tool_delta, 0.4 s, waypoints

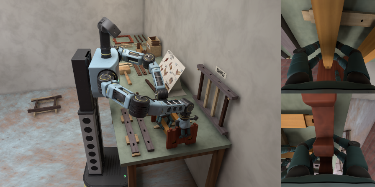R 254 922 996, 0 100 0, 30 0 -95, 11, tips 18 -14 130, 19 13 129, -19 13 129, -19 -14 130. L 161 952 1110, 10 93 -35, 96 0 29, 23, tips 19 19 130, 19 -20 131, -19 -20 131, -19 19 130. Base. Camera 1010, 0 53 85, 100 0 0

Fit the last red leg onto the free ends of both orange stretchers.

R500493499499500500489t500524488i500463473m500462472r500539471 L500500498500500500485t500474487i500538478m500540476r500463478 B500500500
